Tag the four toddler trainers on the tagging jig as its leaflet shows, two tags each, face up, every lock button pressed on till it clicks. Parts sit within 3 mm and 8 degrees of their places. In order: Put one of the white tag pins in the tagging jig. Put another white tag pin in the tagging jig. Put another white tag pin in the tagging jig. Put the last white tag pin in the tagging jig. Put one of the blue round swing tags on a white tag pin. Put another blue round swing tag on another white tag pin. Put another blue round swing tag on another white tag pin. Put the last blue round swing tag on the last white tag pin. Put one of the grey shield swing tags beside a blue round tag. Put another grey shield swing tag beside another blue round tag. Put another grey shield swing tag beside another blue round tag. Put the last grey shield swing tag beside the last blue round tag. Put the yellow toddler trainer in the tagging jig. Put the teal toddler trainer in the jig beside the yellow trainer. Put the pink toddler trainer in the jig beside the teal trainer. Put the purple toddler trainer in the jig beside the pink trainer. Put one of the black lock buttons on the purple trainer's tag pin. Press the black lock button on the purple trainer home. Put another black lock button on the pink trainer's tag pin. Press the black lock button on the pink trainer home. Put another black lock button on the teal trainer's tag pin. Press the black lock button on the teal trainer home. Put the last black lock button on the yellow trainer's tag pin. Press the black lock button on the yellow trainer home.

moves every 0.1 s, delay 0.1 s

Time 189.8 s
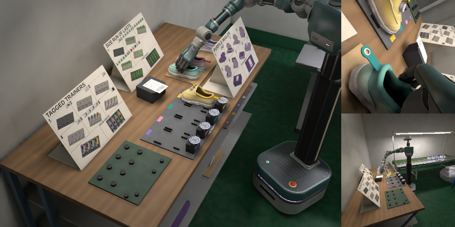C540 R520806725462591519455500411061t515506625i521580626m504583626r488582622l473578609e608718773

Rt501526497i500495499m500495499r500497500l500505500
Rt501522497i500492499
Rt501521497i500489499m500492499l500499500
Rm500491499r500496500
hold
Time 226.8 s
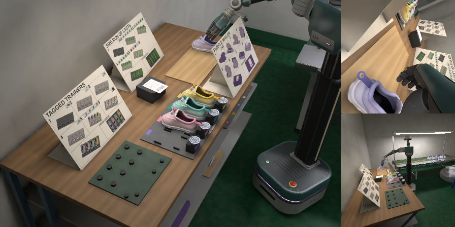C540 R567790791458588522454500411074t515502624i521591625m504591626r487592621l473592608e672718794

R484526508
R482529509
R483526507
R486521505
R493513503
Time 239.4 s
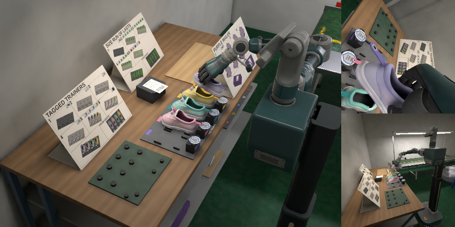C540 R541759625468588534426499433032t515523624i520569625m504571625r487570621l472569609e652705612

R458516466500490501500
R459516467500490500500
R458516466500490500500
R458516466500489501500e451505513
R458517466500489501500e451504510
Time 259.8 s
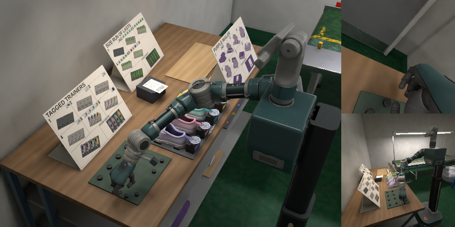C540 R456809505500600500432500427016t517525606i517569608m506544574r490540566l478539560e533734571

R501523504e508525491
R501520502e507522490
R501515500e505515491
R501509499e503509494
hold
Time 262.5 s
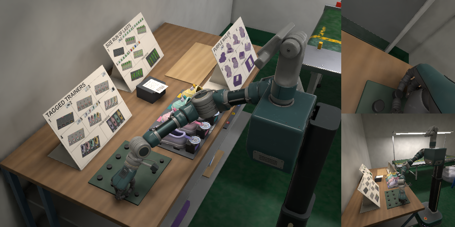C540 R456817507500600500432500427005t518532606i519560608m506544566r490540559l479540554e537744568

R509458507500496500500m500501499r500501499l500501499
R518458517500495500500e507478534
R528468528500495500500
R537480536500495500500
R541490540500496500500
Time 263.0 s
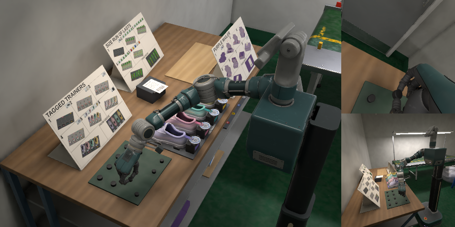C540 R462798513500600500437500422005t518532606i519560608m506545564r490541558l478541553e540735583

R542495540500497499500
R542499539500497499500e538495538
R542501539500496499500e540494535
R541501540500496500500e543494532
R541500540500496499500
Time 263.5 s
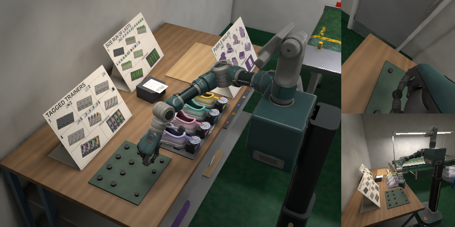C540 R483795535499600500442500419005t518532606i519560608m506545564r490541558l478541553e560732605

R542500540500496499500
R542500539500496499500
R541501539501497499500
R540501539501497500500
R541502539500497500500e548490512
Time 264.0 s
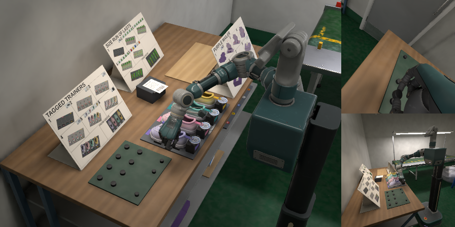C540 R505796557500600500447500415005t518532606i519560608m506545564r490541558l478541553e585729618

R540503538500497499500e545488509
R533506532500497499500
R525509523500497499500
R513507512
R504502504501499500500
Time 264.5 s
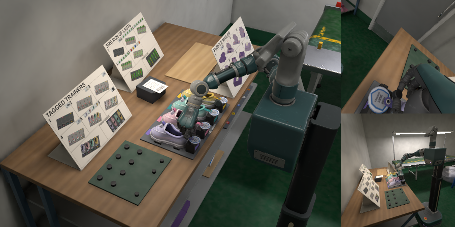C540 R523798575499600499452499412005t518532606i519560608m506545564r490541558l478541553e605725622

hold
hold
hold
R501500498
R500502499
R500505500
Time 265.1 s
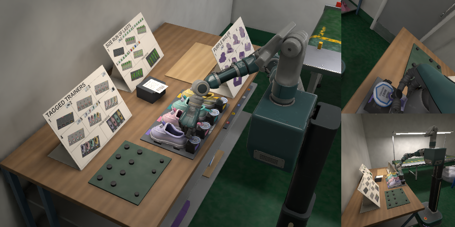C540 R524799577499600500453500412005t518532606i519560608m506545564r490541558l478541553e606725622

R499508500
R500509499
R500507498
hold
hold
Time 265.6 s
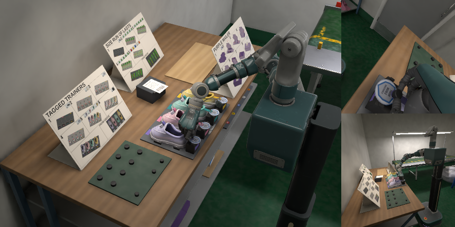C540 R524802577500600500453500412005t518533606i519560608m506545564r490541558l478541553e606726622

hold
hold
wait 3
Rt500501500i500498499
Rt500499500i500499500
Ri500501500
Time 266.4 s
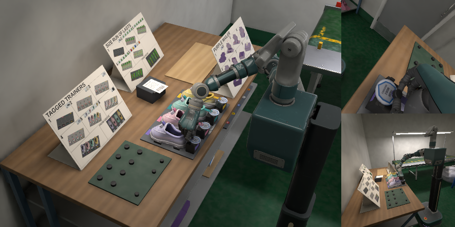C540 R523803577499600500453500412005t518532606i518560608m506545564r490541558l478541553e606727622

R500500498t500498500i500502500
Rt500498500i500503500
Rt500497500i500503500
Ri500503500m500500502r500500501l500499501
Rt500499500m500499505r500500502l501498503
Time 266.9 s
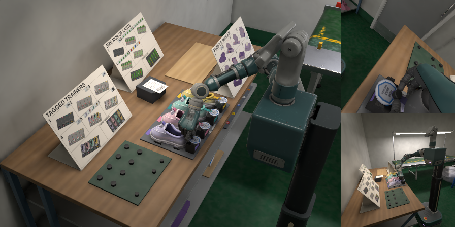C540 R523803577499600500453500412010t518529607i518563608m506545564r490541558l478541553e606727622

R500495499i499501500m500500506r500499506l500499502
R500489499m500500506l500500502
R500487499m500500505r500499504l500500502
Rm500499504
Rr500500502l500500502
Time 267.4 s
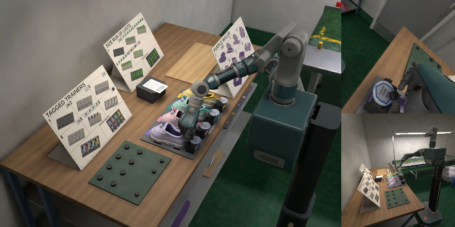C540 R523800577499600500453500412011t518528607i517565608m506544572r490540564l478540556e606725622

Rl500500502
hold
Rt500505500i501494500l501499502
R501499498
Ri501494500
Rt500502500i501494500
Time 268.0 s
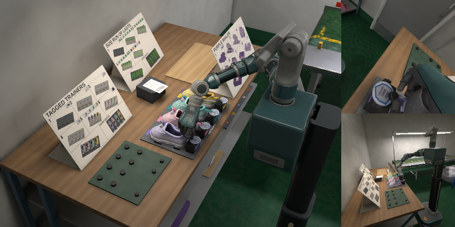C540 R523799577500600500453500412006t518532607i518561608m506543574r490540566l479539559e606725622

Ri501494500
Rt500502500i501494500
Rt500503500i500495499
Rt500504500
Rt500504500
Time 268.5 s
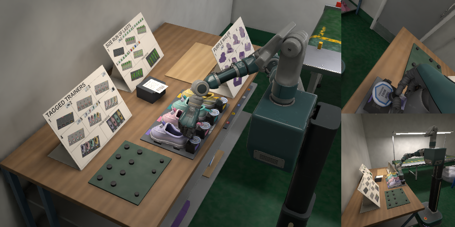C540 R523799577499600500453500412000t518535607i519553608m506543574r490540566l479539559e606725622

Rt500504500
R500500498t500504500
R501502498t500505500
R501504498t501508495i502492495m500500499l500500499
R501506498t500504497i501495497m500500497r500500497l501500497
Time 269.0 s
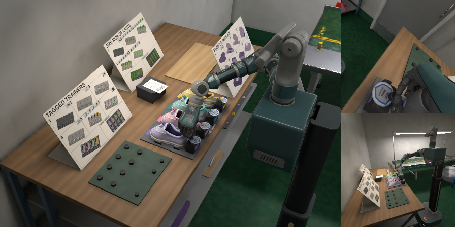C540 R523799577499600500453500412000t518540607i519552608m507543574r490540566l479539559e606725622

R500508498t501507495i502492495
R501510499t503518487i504482487m500500497
R502512499t506528477i507475477m500500497r500500497l500500498
R502515499t506529475i507474476m500500497l500500498
R502516499m500500497r500500497l500500498
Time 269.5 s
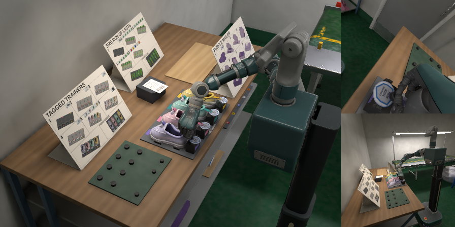C540 R523801576499600500453499412000t518541605i519551606m507543570r491540562l479539556e606726622

Rm500500497r499500497l500501498
Rm500500497l500501498
Rm500500497r500501498l500501498
R503516499t506528477m500500497r500501498l500501498
R503514499m500501498
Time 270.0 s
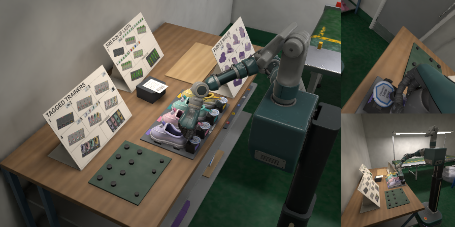C540 R523801576498600500453499412000t518542604i519552605m507543565r490540558l479540553e605727622

R503509500r500501499l500501499
R503505500m500501499l500501499
R502501499r500502499
R502497499t506527476i507472476e500495501
R502493498
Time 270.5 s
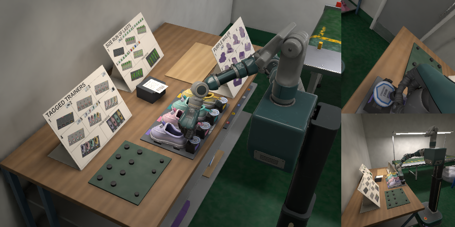C540 R523801577499600500453500412000t518543605i519553606m507545563r490542557l478542551e606726622

R502491498t506526474i507471474
Rr499501500
hold
hold
R495495493t506526475i507472475
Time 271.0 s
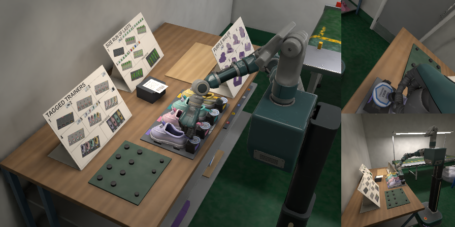C540 R524798577499600500453500412000t518544606i519553607m507545563r490543556l478542551e606724622

R490491487t504519484i505480484m500500503r500499502l500499501
R480492476t501498496i501499496m500499506r500499503l501498505
R472496466t500483501i498515501m499499510r500498508l500499506
R467498460t500481502i498518502r500498507l501498507e457508493
R466499458500500500500m500500506e455507490
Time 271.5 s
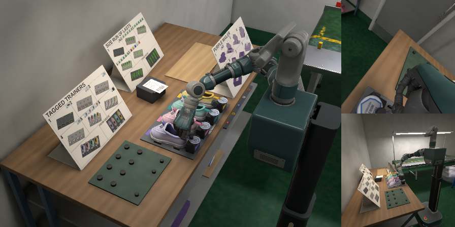C540 R516795568500600500453500412000t518540604i520555605m507544569r490542560l478540555e597726621

R466500458t499493500i499506500r500499503e455508487
R467500458m500500501e456510483
R467499459e457508481
R466499459i500499500e457506478
R466500458t500501500e458506475
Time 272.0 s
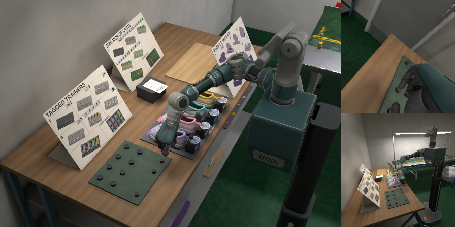C540 R498795546500600500453500412017t517524606i517570607m506544574r490540566l479539559e573730614

R466500458e459506472
R466500459e461505470
R466502459e463505467
R467506459e465506464
R468511460
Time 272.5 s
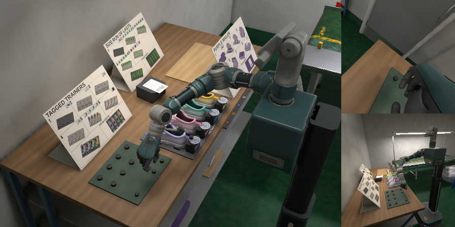C540 R480796525500600500453501412016t517525606i517569607m506543574r490540566l479539559e552733598

R472519465
R476526471
R485530481
R493527490
R499517497
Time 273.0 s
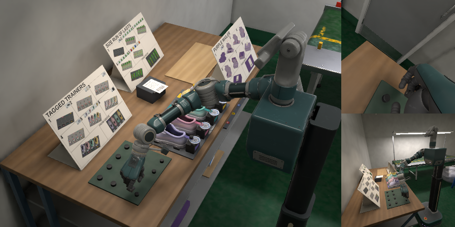C540 R466807508501600500453501412016t517525606i517569607m506543574r490540566l479539559e540740579

hold
R501500500
hold
hold
hold
R502509499
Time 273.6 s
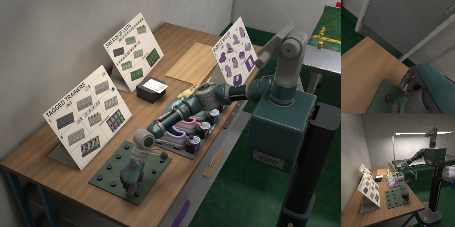C540 R466811508500600500453500412016t517525606i517569607m506543574r490540566l479539559e540742576

R502518500
R502520499
R501516499e500506493
R501509499
hold
